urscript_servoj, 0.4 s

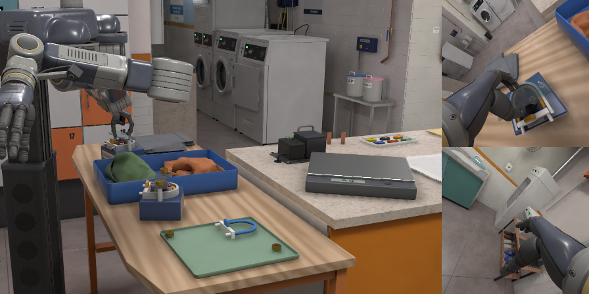R joints 36 90 75 123 -43 -85 -75, 82 -627 425, 0 -34 -94, 14 -93 34, 96, tips 15 -12 123, 21 106 124, 4 106 125, -13 107 122, -28 104 102. L joints 98 54 31 37 12 -80 -84, 15 766 129, -2 1 -100, -80 -60 1, 46, tips 15 -15 124, 24 -77 125, 6 -77 126, -10 -43 56, -22 -42 51. Torso joints 706. Base. Camera 451 -1596 699, 0 97 -26, 100 1 1
servoj([0.6346, 1.5726, 1.3175, 2.1457, -0.7588, -1.4886, -1.3136]) # right
rq_move(0) # right
set_thumb([0.015, -0.012, 0.123]) # right
set_index([0.021, 0.106, 0.124]) # right
set_middle([0.004, 0.106, 0.125]) # right
set_ring([-0.013, 0.107, 0.122]) # right
set_little([-0.028, 0.104, 0.102]) # right
servoj([1.7133, 0.9375, 0.5346, 0.6483, 0.2112, -1.4014, -1.4693]) # left
rq_move(132) # left
set_thumb([0.015, -0.015, 0.124]) # left
set_index([0.024, -0.077, 0.125]) # left
set_middle([0.006, -0.077, 0.126]) # left
set_ring([-0.010, -0.043, 0.056]) # left
set_little([-0.022, -0.042, 0.051]) # left
set_torso([0.706])
set_base([0.000, 0.000, 0.0000])

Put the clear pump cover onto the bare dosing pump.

servoj([1.7167, 0.9379, 0.5348, 0.6340, 0.2118, -1.3893, -1.4756]) # left
rq_move(118) # left
set_thumb([0.015, -0.012, 0.124]) # left
set_index([0.024, -0.080, 0.126]) # left
set_middle([0.006, -0.080, 0.126]) # left
set_little([-0.021, -0.041, 0.051]) # left
set_base([0.000, 0.000, 0.0002])
